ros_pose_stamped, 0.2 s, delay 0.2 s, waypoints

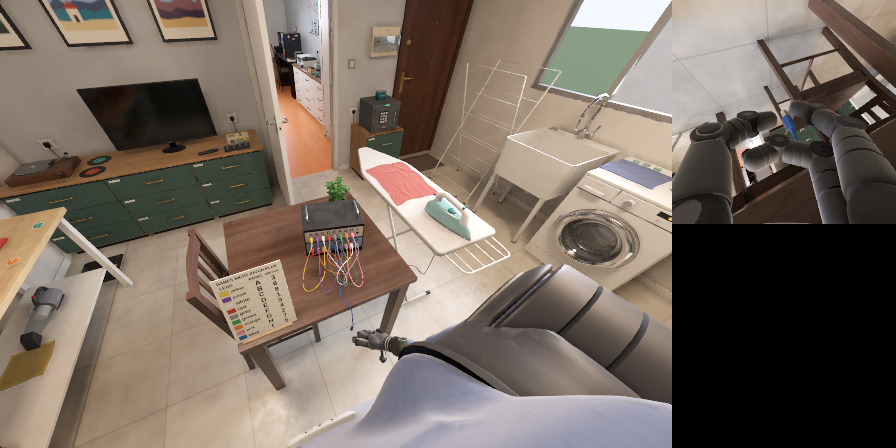R 451 -391 563, 71 26 -65, 12 87 48, 0, tips 0 -20 169, 15 17 178, -15 -25 119. Base. Camera 122 -54 1737, 61 -39 -69, -54 -84 0
pose: {position: {x: 0.4505, y: -0.3914, z: 0.5628}, orientation: {x: 0.149, y: 0.897, z: 0.206, w: 0.362}}
gripper: {position: 0.0000}
thumb: {thumb_x: 0.0000, thumb_y: -0.0200, thumb_z: 0.1686}
index: {index_x: 0.0152, index_y: 0.0168, index_z: 0.1781}
middle: {middle_x: -0.0152, middle_y: -0.0254, middle_z: 0.1191}
base: {forward: 0.0000, left: 0.0000, turn_left: 0.000}

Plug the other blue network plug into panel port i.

pose: {position: {x: 0.4704, y: -0.4002, z: 0.5624}, orientation: {x: 0.018, y: 0.899, z: 0.276, w: 0.339}}
thumb: {thumb_x: 0.0000, thumb_y: -0.0198, thumb_z: 0.1686}
middle: {middle_x: -0.0152, middle_y: -0.0253, middle_z: 0.1195}
base: {forward: 0.0001, left: 0.0000, turn_left: 0.000}
